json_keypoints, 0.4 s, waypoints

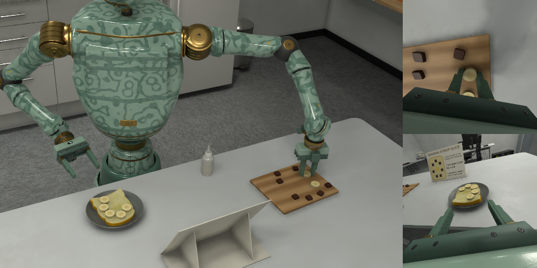R 328 -142 84, 78 55 -31, 58 -82 1, 80. L 280 650 25, 1 -1 -100, -8 100 -1, 30. Base. Camera 1758 69 1176, -83 10 -55, 9 99 6
{"right": {"points": [234.9, -208.0, 120.6, 299.4, -101.4, 83.5, 357.0, -182.7, 84.2]}, "left": {"points": [279.0, 650.3, 145.1, 278.1, 674.5, 24.9, 282.3, 624.6, 25.3]}, "base": [0.0, 0.0, 0.000]}

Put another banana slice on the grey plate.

{"left": {"points": [279.3, 650.6, 146.5, 278.4, 673.2, 26.4, 282.4, 626.3, 26.7]}, "base": [-0.2, 0.1, 0.000]}
